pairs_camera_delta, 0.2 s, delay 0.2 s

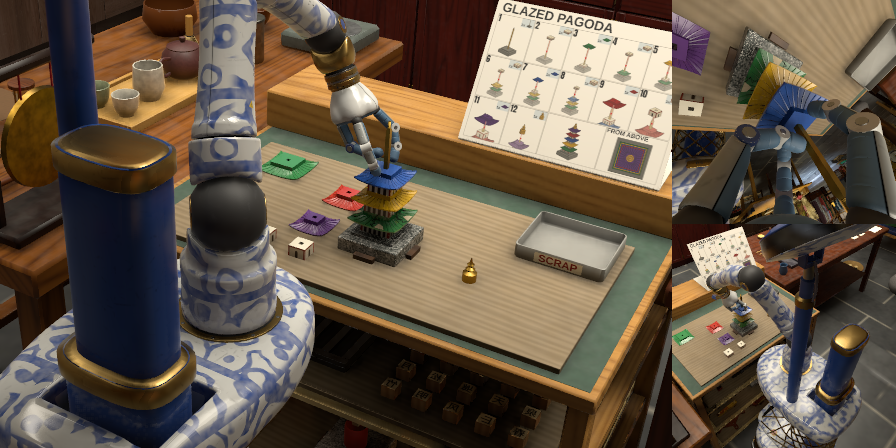R 70 -109 1805, 36 90 25, 79 -15 -59, 45, tips 0 16 122, 33 19 146, -32 19 147. Base. Camera 1777, 4 -87 -50

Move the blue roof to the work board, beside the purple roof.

position x=+1 y=+6 z=+2 rotation rx=+0.1 ry=+0.0 rz=-0.2 grip=-2 thumb thumb_x=+0 thumb_y=+0 thumb_z=-1 index index_x=-4 index_y=-2 index_z=+0 middle middle_x=+4 middle_y=-2 middle_z=+0 | base forward=+0 left=+0 turn_left=+0.0
